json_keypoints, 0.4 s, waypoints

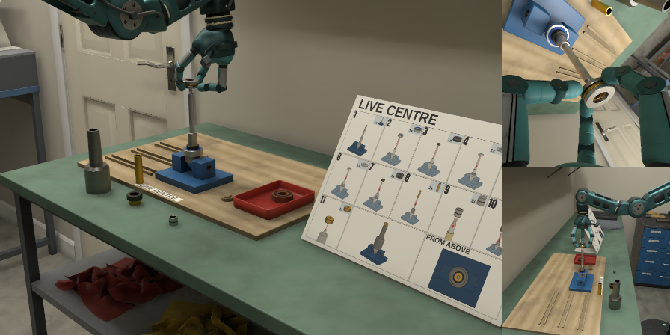R 634 19 241, 1 53 -85, 0 85 53, 32, tips 0 -14 136, 26 15 153, -25 15 153. Camera -484 -966 552, 76 56 -32, 59 -80 -1
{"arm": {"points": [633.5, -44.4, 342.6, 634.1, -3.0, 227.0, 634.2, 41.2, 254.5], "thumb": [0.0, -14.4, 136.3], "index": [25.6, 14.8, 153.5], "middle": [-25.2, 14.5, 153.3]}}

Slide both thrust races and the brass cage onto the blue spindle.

{"arm": {"points": [613.7, -40.9, 262.0, 626.6, 5.1, 150.3, 635.0, 35.5, 170.0], "index": [17.2, 9.9, 150.8], "middle": [-15.9, 9.0, 149.6]}}
